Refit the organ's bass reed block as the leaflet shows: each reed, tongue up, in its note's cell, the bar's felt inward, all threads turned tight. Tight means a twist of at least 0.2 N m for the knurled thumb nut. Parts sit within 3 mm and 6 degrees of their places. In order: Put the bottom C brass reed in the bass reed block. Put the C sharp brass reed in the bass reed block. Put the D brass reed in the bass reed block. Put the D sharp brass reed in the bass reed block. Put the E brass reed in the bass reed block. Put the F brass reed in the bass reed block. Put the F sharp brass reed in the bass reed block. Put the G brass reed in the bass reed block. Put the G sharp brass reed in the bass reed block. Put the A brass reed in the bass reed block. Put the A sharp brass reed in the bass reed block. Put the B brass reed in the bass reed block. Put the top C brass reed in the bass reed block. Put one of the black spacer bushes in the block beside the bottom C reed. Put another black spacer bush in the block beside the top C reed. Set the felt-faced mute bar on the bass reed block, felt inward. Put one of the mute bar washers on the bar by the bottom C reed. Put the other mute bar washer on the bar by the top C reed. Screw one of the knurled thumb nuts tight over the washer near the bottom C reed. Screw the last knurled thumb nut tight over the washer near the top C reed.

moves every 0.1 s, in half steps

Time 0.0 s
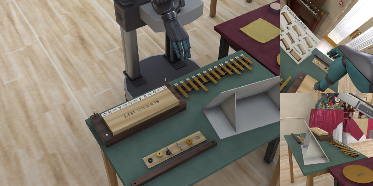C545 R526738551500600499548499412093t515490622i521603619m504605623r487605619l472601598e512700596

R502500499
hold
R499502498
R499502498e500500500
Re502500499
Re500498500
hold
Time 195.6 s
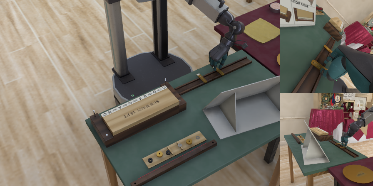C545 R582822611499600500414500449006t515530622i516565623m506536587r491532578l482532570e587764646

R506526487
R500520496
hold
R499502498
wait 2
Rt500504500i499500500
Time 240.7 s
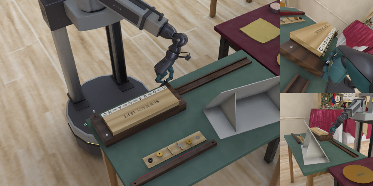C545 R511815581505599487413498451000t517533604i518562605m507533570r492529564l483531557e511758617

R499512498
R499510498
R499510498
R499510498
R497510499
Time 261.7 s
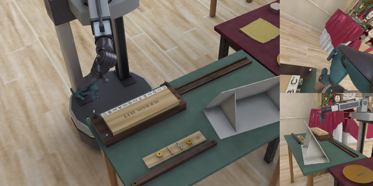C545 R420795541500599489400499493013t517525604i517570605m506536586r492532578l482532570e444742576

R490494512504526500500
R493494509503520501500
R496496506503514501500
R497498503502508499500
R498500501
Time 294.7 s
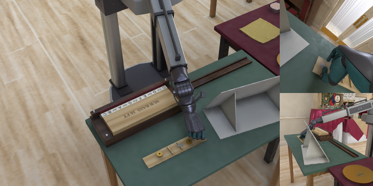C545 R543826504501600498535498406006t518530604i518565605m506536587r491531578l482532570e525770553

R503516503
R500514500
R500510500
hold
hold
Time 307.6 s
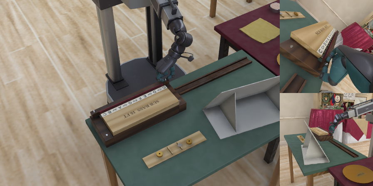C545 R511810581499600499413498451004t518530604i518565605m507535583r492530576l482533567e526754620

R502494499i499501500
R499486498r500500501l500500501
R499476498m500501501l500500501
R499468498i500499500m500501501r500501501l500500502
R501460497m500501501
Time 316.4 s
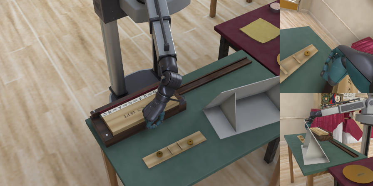C545 R493806505499600499422499437000t519536604i519559604m507532573r492529567l483531559e510751550

R407472537501506502500
R407472537501506502500
R407472537501508502500
R405472538500508500500
R405472538500508500500
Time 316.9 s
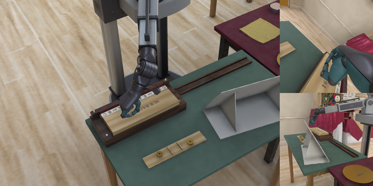C545 R470799515499600499419498442000t519536604i519559604m507532573r492529567l483531559e490744560

R407474537501508502500
R405480538501508502500
R405486538501506502500
R405496538501506502500
R411506536501508502500
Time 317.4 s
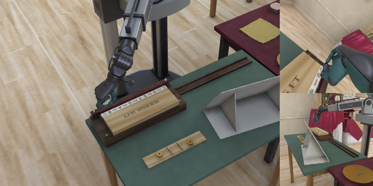C545 R441793527499600499415499448000t519536604i519559604m507532573r492529567l483531559e469740569

R425514528
R442522522501504502500
R463528514
R478532509
R489528504
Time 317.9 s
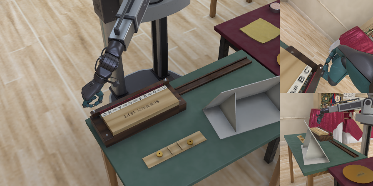C545 R426800532498600499413498451000t519536604i519559604m507532573r492529567l483531559e458745573

R498522501
R502518499
R501514497
R501508497
hold
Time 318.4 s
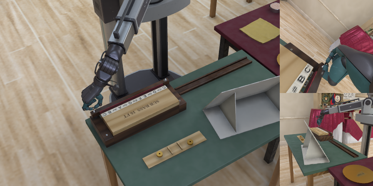C545 R425804533498600499413498451000t519536604i519559604m507532573r492529567l483531559e457749573

hold
R502500499
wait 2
R501506497
R501510497
R502510499
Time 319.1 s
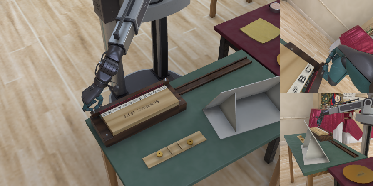C545 R425806532498600499413498451000t519536604i519559604m507532573r492529567l483531559e457750572

R502508499
hold
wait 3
R502502499
R502504499
R501506497
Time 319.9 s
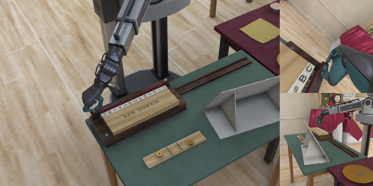C545 R426807533498600499413498451000t519536604i519559604m507532573r492529567l483531559e457752572

R499506498
R499506498
R502506499
R502508499
R502510499
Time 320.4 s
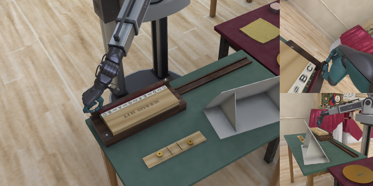C545 R425809533498600499413498451000t519536604i519559604m507532573r492529567l483531559e457753572

R501508497
R501506497
hold
hold
hold
R502500499t499501499i500497498r500500499
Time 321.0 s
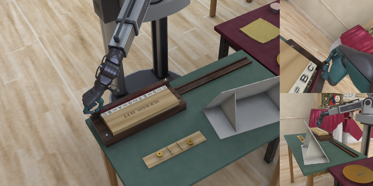C545 R425810532498600499413498451000t519536604i519559604m507532573r492529567l483531559e457754572

Rt500499500i500499500r500500501l501500500
Ri500501500r499500500l500500499
Rt500499500r500500499l499500500
Rt500499500i500502500r500500499l500500501
Rt500497500i500503501m500501503r500500502l500500502
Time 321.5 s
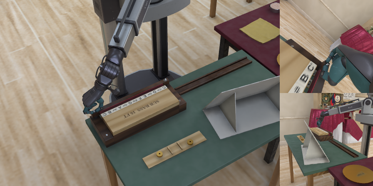C545 R425810532498600499413498451000t518534604i519560604m507532573r492529567l482531558e457754572

Rt500496501i499505501m500502508r500500505l500500507
Rt499497500m500502508r500500505
Rr500501503l500501505
Ri499502501r500501502
R502496499r500501502l501501502
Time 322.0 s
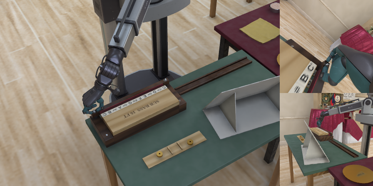C545 R425810532498600499413498451004t518531604i518564605m507534582r492530573l482531565e457754572

R502490499i499502500
R501482497i500501500m499501502r500500501l500500502
R501474497i500499500m499501503r500500502l500500502
R502466499i500499500r500501503l500501502
R500460500m500501503l500501502
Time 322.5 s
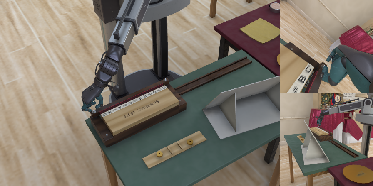C545 R426804533498600499413498451005t518531604i518565605m506535584r492531576l482532567e457749572

R499462498l500501502
R501470497m500501502l500500503
R502482499l500500502
hold
hold
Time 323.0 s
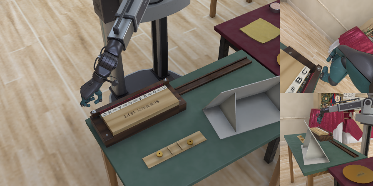C545 R425798533498600499413498451005t518531604i518565605m506536586r492532578l482532570e457744573

hold
hold
hold
R503500497
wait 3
Rt500499501i500501502m500501501
Rt501494507i499509509m499505509
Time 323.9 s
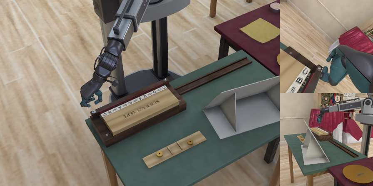C545 R426798532498600499413498451006t518530604i518566607m506536587r492532578l482532570e457744572

Rt500480516i501523515m498525529
Rt499470516i504532512m498544534
Rt499469510i503527504m499556525
Rt498478503i505514499m502541510
Rt498488500i504506498m502528501
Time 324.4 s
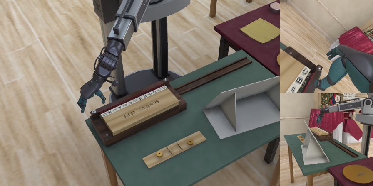C545 R426798532498600499413498451090t516493622i522601620m505596624r492532578l482532570e457744572

hold
hold
R517500494t500505500i500498501m500495500
R536500486t500509500i500494502m500490500
R559500480500498500500t500511500i500491503m500488500
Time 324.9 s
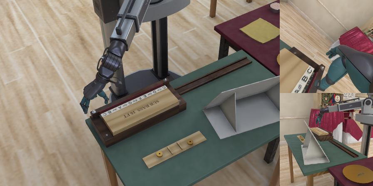C545 R431798531498600499413498451086t515497622i524599620m506597623r492532578l482532570e460744571

R577500473500494500500t500511500i500492502m500489500
R592500467499492498500t500511500i500494502m500490500
R600500464499490498500t500511500i500493501m500490500
R604502463500488500500t500509500i500492501m500489500
R604504463502488499500t500507500i500490501m500489500
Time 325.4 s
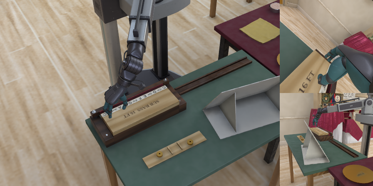C545 R457798522498600499418498443056t516513622i524587623m506581623r492532578l482532570e480744566

R602506464501490497500t500505500i500490500
R598508465499490498500t499505500i500489500m500495500
R598512465499488498500t499505500i500490500m500496500
R601516466501488497500t500506500i500496500
R603518467501488497500t500498500
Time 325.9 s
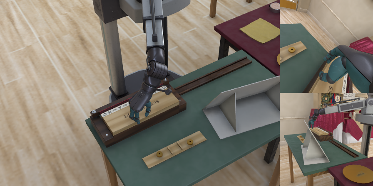C545 R484801512499600500424499435038t515520622i524574623m506573623r492532578l482532570e500746559

R601518468499488498500t500501499i500497499m500497499r500499498l501500499
R601520468499490498500t500500499i500498500m501500500r499500500l500500501
R601520468499490498500t500501500i500501500l500500501
R601522468499488498500t500505499i500499500m500499499r500500499l501500500
R601524468501488497500t501507499i499497500m500497499r500499496l502499496
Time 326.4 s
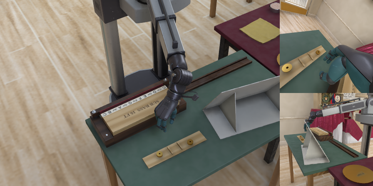C545 R512807504500600499431499428035t515522621i524573623m506571622r491531578l482532570e522751552

R597526469502490499500
R588528473500490500500t500498501i500501500m500502501r500500501l500501502
R569528478499492498500t499497501l500501502
R547526484l500501502
R529526491l500501502
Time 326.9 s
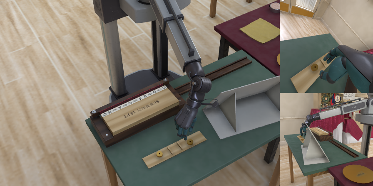C545 R530813498500600500436500423034t515523622i524572623m506572623r491531578l482532569e539758545

R513526495
R506522498
R502516499l500500501
R500510500
R499506498
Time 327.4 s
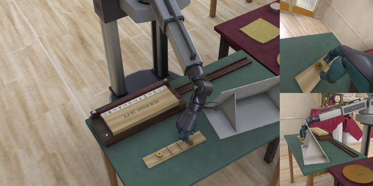C545 R532819498500600500436500423034t515523622i524573623m506572623r491531578l482532571e540762545

hold
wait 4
R498500501
hold
hold
hold
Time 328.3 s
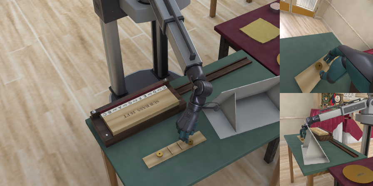C545 R532819498500600500436500423034t515523622i524573623m506572623r491531578l481532571e540762545

R506508493
R511518489
R510522492
R507520495
R503516497
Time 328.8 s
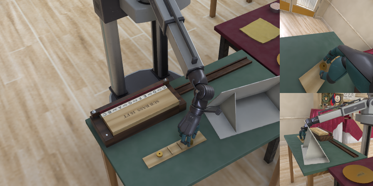C545 R534823496500600500436500423034t515523622i524573623m506572623r491531578l481532571e542766543

R499512498
hold
R500502500
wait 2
Rt500501500m500498500
Rt500504500i500497500m500494500
hold
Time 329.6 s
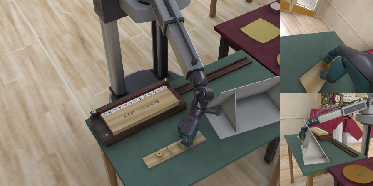C545 R534824496500600500436500423032t515524622i524572623m506570623r491531578l481532571e542768543

Rt500504500i500496500m500494500
Rt500503500i500496500m500494500
Rt500503500m500494499
Rt500499500i500496500m500499499
Ri500496500
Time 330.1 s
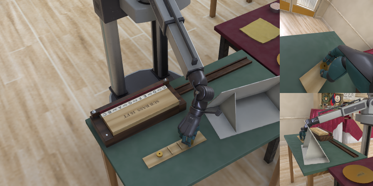C545 R534824496500600500436500423023t515527622i524566623m506564623r491531578l481532571e542767543

Ri500496500
Ri500496500
Rt500503500i500499500
Rt501508498i499498499m500497499r500499498l501500499
Rt501509498r500499496l502499496
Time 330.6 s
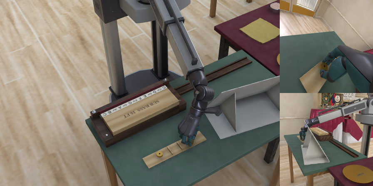C545 R534824496500600500436500423022t515527622i524564623m506564622r491531578l482532570e542767543

R500494500t501506498
R500484500t501506498i500496499r500499496l502499496
R499470498t501507498i500495499m500496499r500499496l501499496
R499460498t501508498r500499496l501499496
R496452501500502500500r500499496l501499496
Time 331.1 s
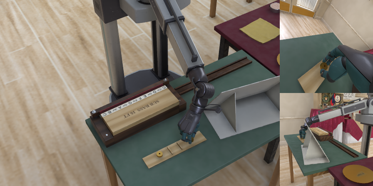C545 R534819496500600500436500423021t515528621i524564623m506564622r492530573l483531563e542762543

R493444505500506500500r500499496l501500496
R484436515500512500500r500499496
R474432523500514500500r500499496l500500498
R470434528500514500500t501509498i499495499m499495498r500499496l500500498
R471442530501512502500t501510498i499494499r500500496
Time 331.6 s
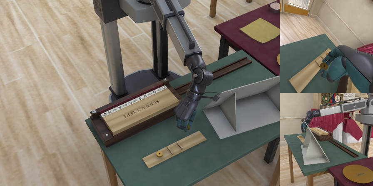C545 R529802501501600499428500430020t515528621i524564623m506564623r492528568l483530559e539747547

R479458523501508502500t501511497m500494498l500501499
R487472516502506499500t501512497i499493499m500494498r500500497
R494488507502504499500t501510497i499494499m500495498r500500497
Rt501508498i499495499m500496499l501500500
R500500500r500501498
